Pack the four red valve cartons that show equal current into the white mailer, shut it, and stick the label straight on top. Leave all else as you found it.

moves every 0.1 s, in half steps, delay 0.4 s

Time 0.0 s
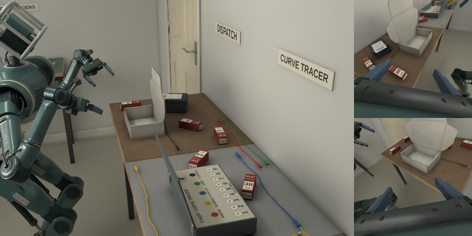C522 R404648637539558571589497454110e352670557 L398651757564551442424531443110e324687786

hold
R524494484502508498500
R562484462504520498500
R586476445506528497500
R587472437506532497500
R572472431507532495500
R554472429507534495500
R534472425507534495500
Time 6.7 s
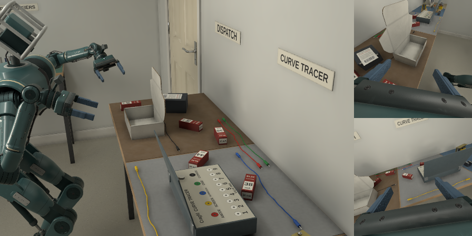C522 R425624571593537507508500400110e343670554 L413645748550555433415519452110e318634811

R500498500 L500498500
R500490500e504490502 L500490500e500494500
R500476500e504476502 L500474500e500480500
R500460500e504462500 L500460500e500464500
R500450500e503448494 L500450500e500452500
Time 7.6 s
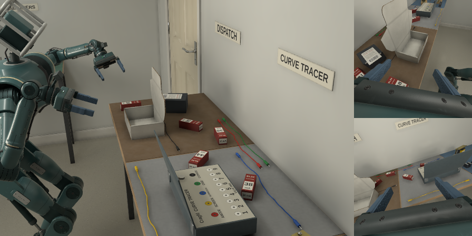C522 R425618571593537507508500400110e344663554 L413640749549558435414522454110e319626811

R500464500e498464502 L500464500e500464500
R500462500e500462502 L500462500e500462500
R500458502e500458500 L500458500e500458500
R500458502e500456500 L500456500e500458500
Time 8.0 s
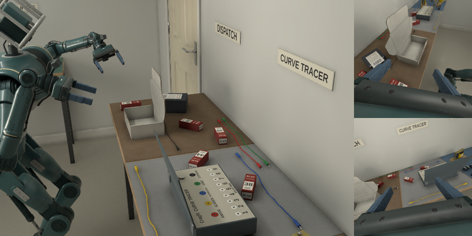C522 R425609571593537507508500400110e344654553 L413630749549558435414521454110e319618811

R500464500e498462504 L500464500e500462500
R500478500e497478508 L500478500e498474500
Re497492506
hold
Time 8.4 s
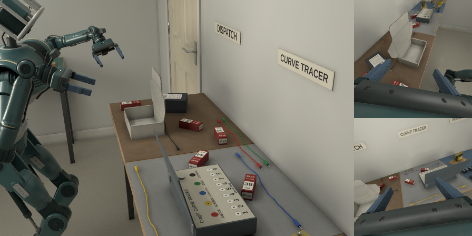C522 R425600571593537507508500400110e344645554 L413622749549558435414521454110e319609811

hold
hold
L500498500
hold
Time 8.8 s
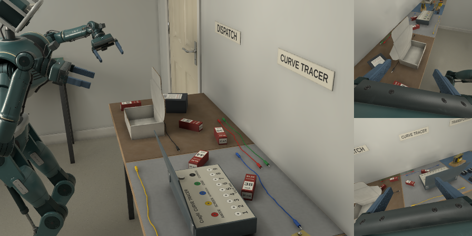C522 R425597571592537507508500400110e343643555 L413618749549558435414521454110e318606811

B501498500
B502496500
R500500498 B503494499
B504492499
B505490499
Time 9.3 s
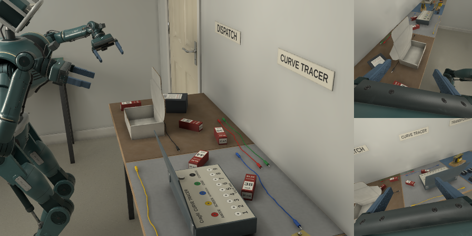C522 R425596571593537507508500400110e343643554 L413618749549558435414521454110e319606810

B507488499
B508486498
B509483498
B510481498
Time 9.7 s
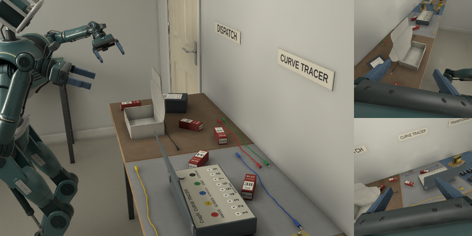C522 R426596567593537507507500400110e345643551 L415618746549558435414521454110e321606807

B511479498
B512478497
B513476497
B513474497
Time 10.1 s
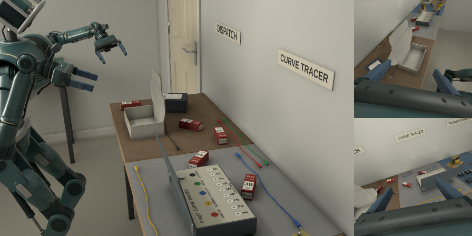C522 R430596560593537506507500400110e349643545 L420618739549558435414521454110e326606801

B514472497
B515470497
B517469497
B517467497
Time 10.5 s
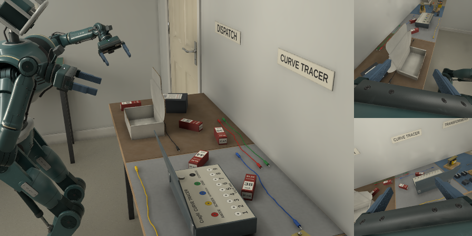C522 R435596550593537506506500400110e353643535 L426618728548558435413521455110e333606791

B518466496
B518465496
B519464496
B520463496
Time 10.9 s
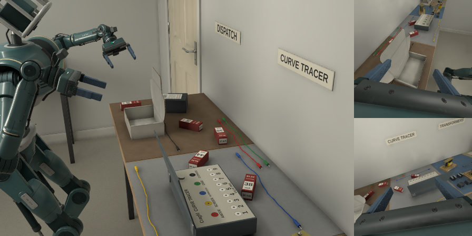C522 R442596536593537505505500400110e360643522 L435618715548558434413521456110e341606779

B521461496
B521460496
B521460496
B521460495
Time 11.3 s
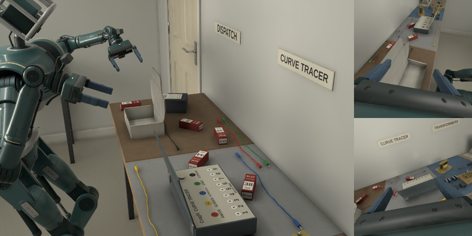C522 R449596520593537504504500400110e367643507 L444618699547558434412521457110e352606764

B521459495
B522458495
B522457496
B523457496
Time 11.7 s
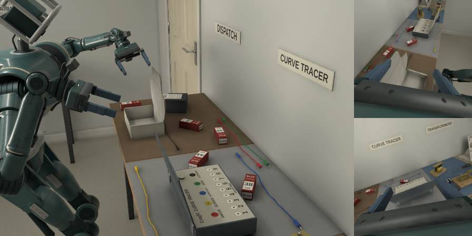C522 R457596503593537503503500400110e375643490 L454618681546558433412521458110e363606747

B522457496
B522458495
B522458495
B522458495
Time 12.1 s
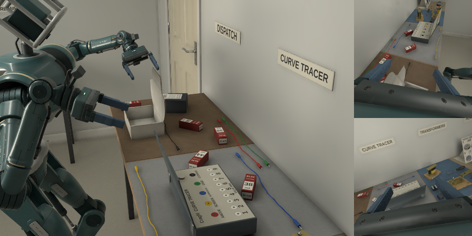C522 R466596481593537501501500400110e383643473 L466618660545558432411521459110e374606730

B522458496
B522458496
B522459496
B521460495
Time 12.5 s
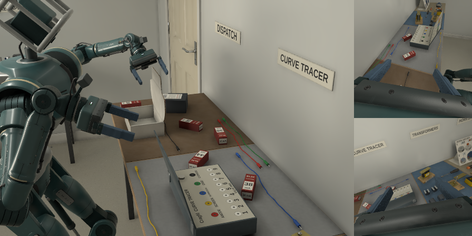C522 R473596465593537500500500400110e391643455 L475618643544558432411521460110e385606712

B520461495
B520462496
B520463496
B519464496
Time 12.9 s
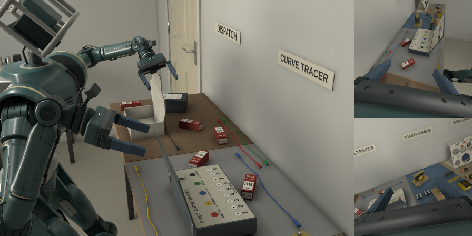C522 R481596446593537499499500400110e398643437 L485618625543558431410521461110e396606695

B518465496
B517466497
B517468497
B516469496
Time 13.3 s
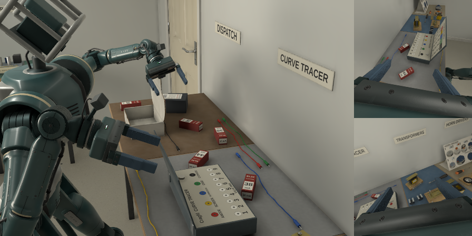C522 R488596427593537498497500400110e405643421 L495618606542558431410521463110e406606679

B516471496
B515472497
B514474498
B512476498
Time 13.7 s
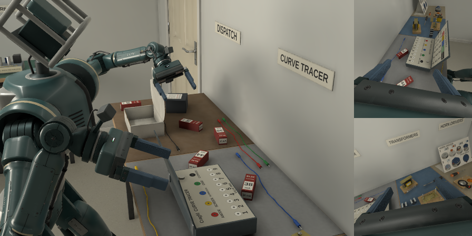C522 R493596414593537497497500400110e410643407 L501618593542558430409521463110e414606665

B511478497
B510480497
B510482498
B509484499
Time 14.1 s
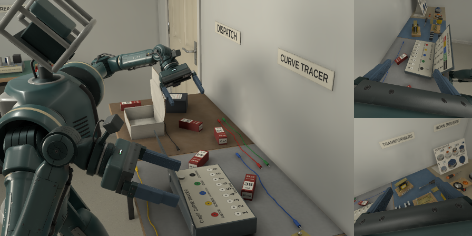C522 R498596401593537496496500400110e415643396 L508618579541558430409521464110e420606653

B508486499
B506488499
B505490499
B504492499
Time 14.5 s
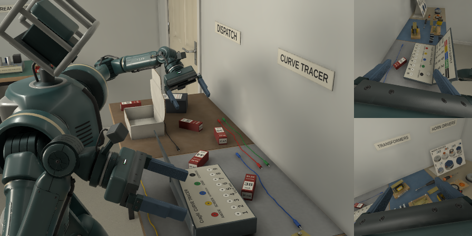C522 R501596393593537496495500400110e418643388 L512618571541558430409521465110e425606645

B503495499
B502497499
hold
hold
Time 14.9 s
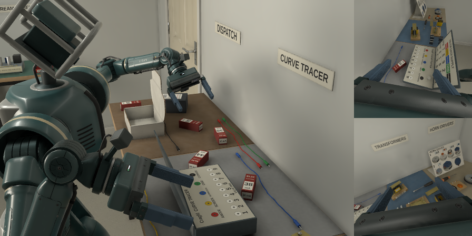C522 R502596389593537495495500400110e419643383 L513618567541558430409521465110e427606640

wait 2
Le504510498
Le508528497
Le515546493
Le519558490
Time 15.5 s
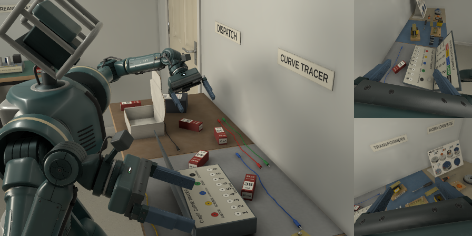C522 R502596388593537495495500400110e419643382 L514618566541558430409521465110e428606640

Le522566486
L500502502e526570481
Le531574473
Le536572468
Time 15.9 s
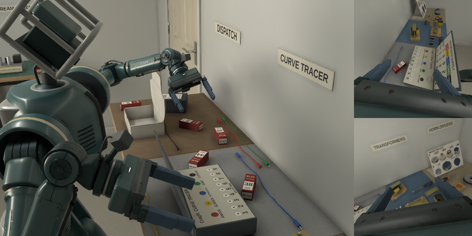C522 R502596388593537495495500400110e419643382 L514618566540558430409521465110e431614638

Le538570462
Le541566458
Le543562454
Le532542465
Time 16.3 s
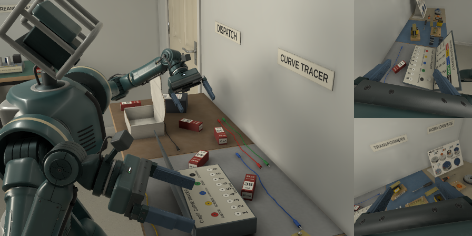C522 R502596388593537495495500400110e419643382 L514618566540558429409522465110e437629633

hold
hold
hold
L523532488501506506460
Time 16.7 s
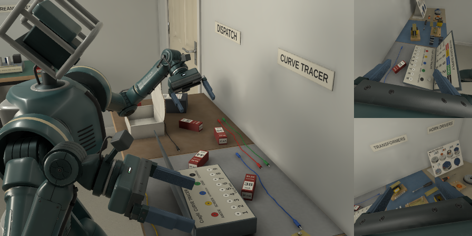C522 R502596388593537495495500400110e419643382 L514618566541558429409522465110e445641625

L549562477503512510460
L561576472505516513460e543512470
L561576472507516511466e550514465
L559576472507514511500e550512463
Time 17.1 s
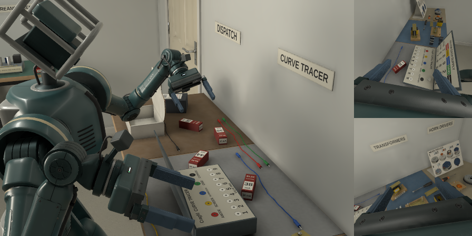C522 R502596388593537495495500400110e420643382 L514618566540558430409522466110e446642624

L559576472507514511500e550508461
L559574474507514511500e551504457
L559576474507514509500e551502453
L559576474509514509500e553498451
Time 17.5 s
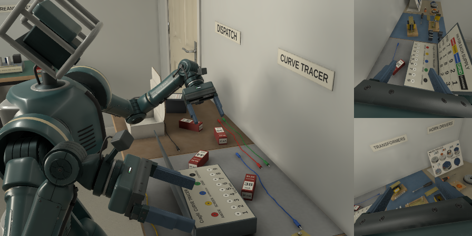C522 R502596388593537495495500400110e420643382 L527634560527564428404514477075e456644617

L561576474509514509500e556494445
L561576474509512509500
L561576474509512507500
L561574474509512507500
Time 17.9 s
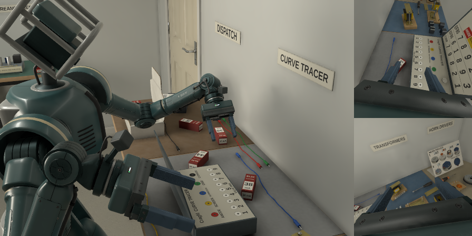C522 R502596388593537495495500400110e419643382 L539650555514569429401508488063e467644607

L557570476510512505500
L536544484506508503500
L515516495
hold
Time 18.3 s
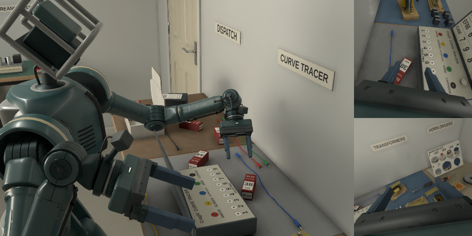C522 R502596388593537495495500400110e419643382 L552666549502574433400502498063e479640594

hold
L500526496
L499550490500500500500
L497564488500502500500
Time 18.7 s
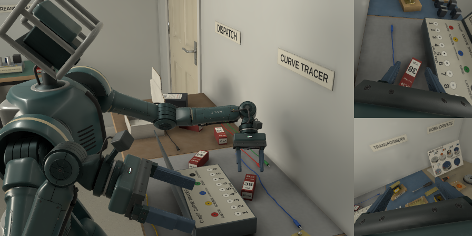C522 R502596388593537495495500400110e419643382 L558674546497577436400500504063e484636588

L501560488500502500492
L499554490
L499542492
L498526496
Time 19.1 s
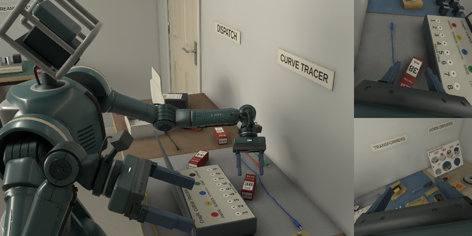C522 R502596388593537495495500400110e419643382 L558680545497577436400500504063e484638586

hold
hold
L500500500500500500480
hold
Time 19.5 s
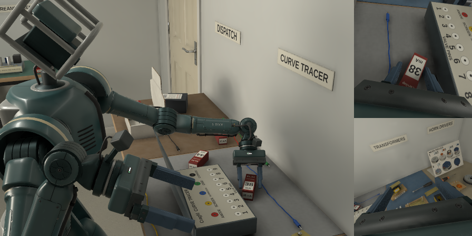C522 R502596388593537495495500400110e419643382 L557691543497577436400500504055e485639582

hold
hold
hold
hold
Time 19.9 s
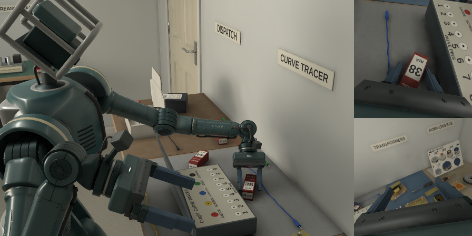C522 R502596388593537495495500400110e419643382 L557691543497577436400500505046e485639582

L500494500
L502460500
L502428500
L500438500
hold
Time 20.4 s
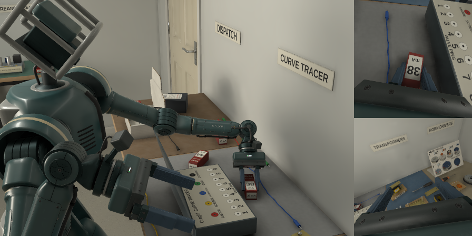C522 R502596388593537495495500400110e419643382 L557690543497577436400500504037e485639582

L500498500
hold
L498494502
L478470514500492500500e475522532
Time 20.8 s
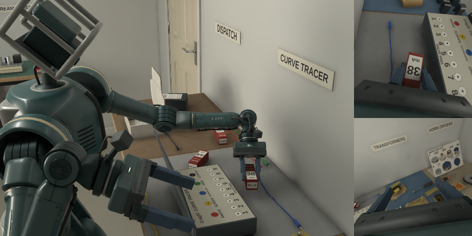C522 R502596388593537495495500400110e419643382 L557680543497577436400500504037e484638586

L457444528500484500500e449536561
L438432540500478500500
L427432543500476500500
L425438548500474500500
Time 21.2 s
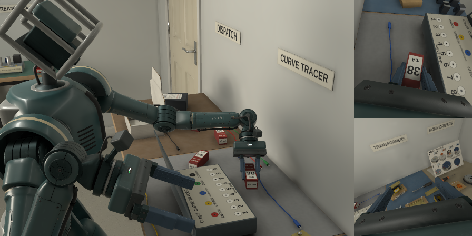C522 R502596388593537495495500400110e419643382 L556678544498577436400500503037e482639588

L424442554500474500500
L425454563500472502500
L428464571500470502500e412496569
L431474579498470502500e403492566
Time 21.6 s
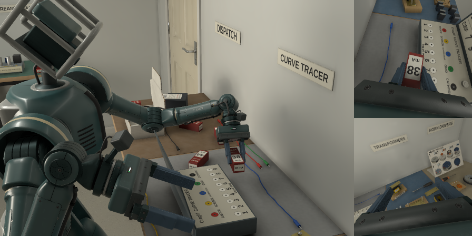C522 R502596388593537495495500400110e419643383 L542664553510577437401500485037e467645605

L433482587498468500500e395484563
L434488592500468500500e388478557
L434492592500468500500e389482539
L436492592500468500500e393498519
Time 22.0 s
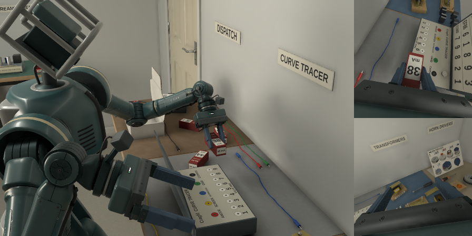C522 R502596388593537495495500400110e419643383 L527656567522577440406500465037e449645620

L434494594500468502500e402516498
L434494596500466502500
L433494600500466502500
L433496600500466500500
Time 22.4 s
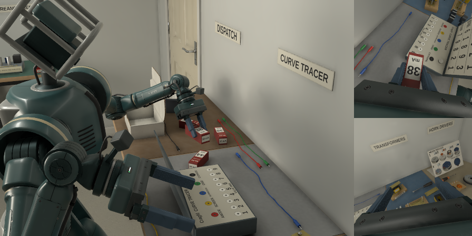C522 R502596388593537495495500400110e420643382 L513654586536577447417500444037e426642629

L434496598500466500500
L432496597500466502500
L432494597500466502500
L431494599500466500500
